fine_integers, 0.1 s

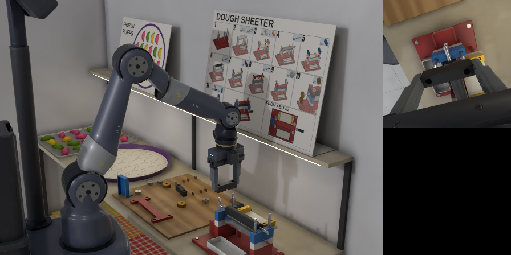R 500 -21 1000, 0 0 -100, 98 17 0, 75. Base. Camera -227 -1352 1669, 40 87 -31, 91 -42 0
49965,-2107,99967,20187,24057,-17,7484,0,0,0

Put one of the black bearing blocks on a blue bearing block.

50184,-2280,100068,20167,24028,-15,6606,5,7,0
